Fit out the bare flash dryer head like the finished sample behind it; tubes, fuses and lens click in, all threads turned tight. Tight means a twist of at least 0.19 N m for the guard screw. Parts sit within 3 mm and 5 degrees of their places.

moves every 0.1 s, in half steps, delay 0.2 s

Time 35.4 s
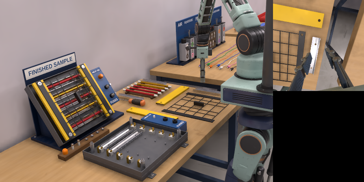C522 R577663692500600500526500597049e585522640

R524512466499532498500
R520514471497524499500
R515514479500516500500
R510508489500508500500
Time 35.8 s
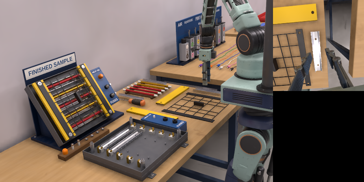C522 R581666686500600500549500587049e585521638

hold
hold
hold
R497514499500504500500
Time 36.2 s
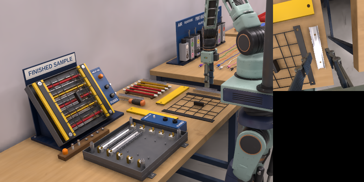C522 R583667684500600500553500584049e586521638

R494530499500510500500
R496538500500512500500
R497536502500508500500
R500528500500504500500
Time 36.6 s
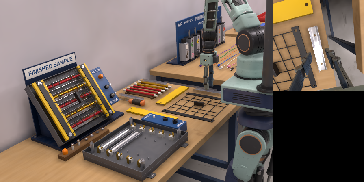C522 R582673684500600500558500581049e584525642

R500518500
hold
hold
R499500498500500500480
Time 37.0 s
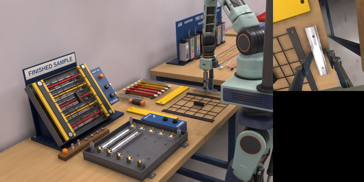C522 R582677684500600500560500580049e584528645

hold
hold
hold
hold
hold
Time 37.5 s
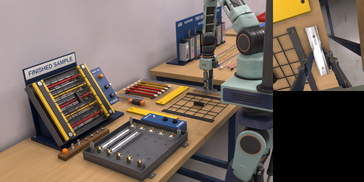C522 R582677684500600500560500580032e584527644

R500500500500500500496
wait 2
R494482494500498500500
R485464483500496500500
R466458455500488500500
R446462432500482500500
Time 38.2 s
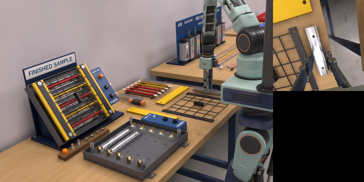C522 R581673682500600500559500581031e583524641

R434466419500478500500
R435470418497478499500e469470435
R436474415497476499500
R436476415498474501500
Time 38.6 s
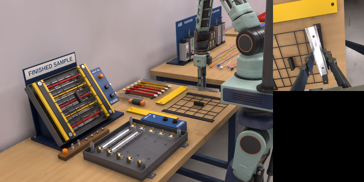C522 R567665666500600500546500589031e578516627

R435476413500472500500
R436478415500472500500
R437480412498472501500
R438482411498472501500
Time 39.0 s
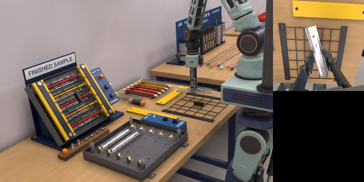C522 R553660647500600501526499596031e574511613

R438484411498470501500
R437486409497470499500
R437488409497468499500
R438490411500468500500
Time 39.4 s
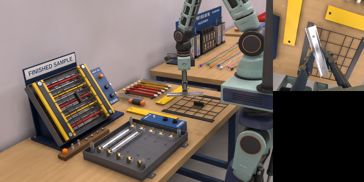C522 R539657628500600500504500600031e571509601

R439492408500468500500
R439492408498468501500
R439494408498468501500e480506460
R440496410498468501500e478508460
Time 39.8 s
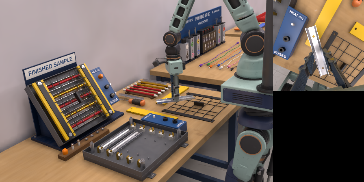C522 R526655608501600501480500598031e568509592

R441498407498468501500
R441500407498466501500
R441502407498468501500
R441504407498468501500
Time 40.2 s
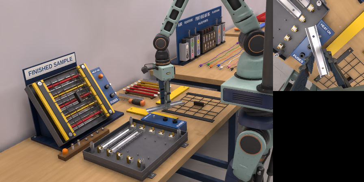C522 R513654588501600500456500590031e562511583

R441506407498468501500
R441508407499470503500
R440510410499472503500
R440512410500472500500
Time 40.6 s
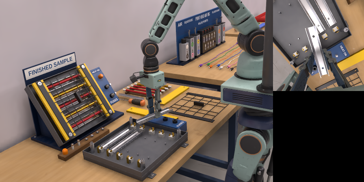C522 R499656567500600500436500577031e554517576

R440516410500472500500
R442522418498476501500
R457528437499484503500
R472528463499490503500e477530474
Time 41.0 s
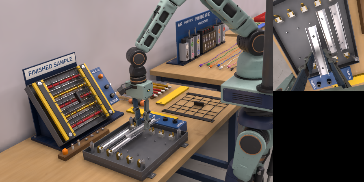C522 R487659548501600501422501563031e545527568

R489518486e490514487
Re497504499
hold
R500498500
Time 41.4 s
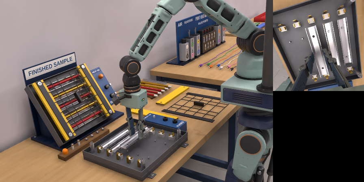C522 R483664543500600501419500559031e542531564

R500502500
R496518500
R492534502
R495534503
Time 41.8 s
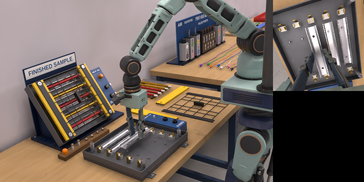C522 R483665543500600500419500559031e541532564

R498524501
R500518500
R500516500
hold
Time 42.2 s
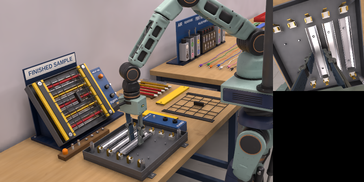C522 R482671544500600500419500559031e538536564

R502502499
hold
hold
R500500500500500500510
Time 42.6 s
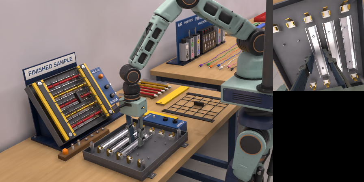C522 R482672544500600500419500559031e538536564

R500500500500500500508
hold
hold
R500498500
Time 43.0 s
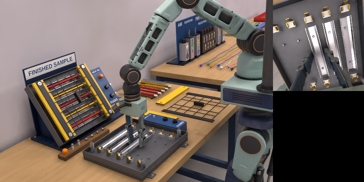C522 R482672544500600500419500559040e538536564

R500480504
R504462514500502500500
R512458547503510498500
R522464581504518495500
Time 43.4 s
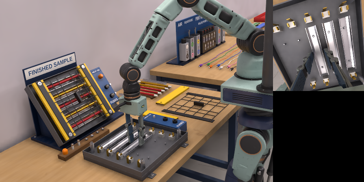C522 R482668545500600500420500560040e540533565

R525472602504520495500
R525474609506522494500
R523478606506522494500
R519480608506524494500
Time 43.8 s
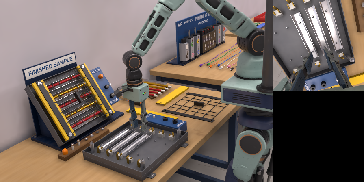C522 R487661565503600504429500571040e544526573

R519482608504524495500e511486533
R519484608504524495500
R518484609504524495500
R514486607502524496500
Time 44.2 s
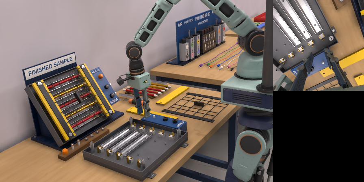C522 R492657589508600506443500582040e547523582

R513488609502524496500
R513490609502526496500
R512492608502526496500
R510494611503526498500
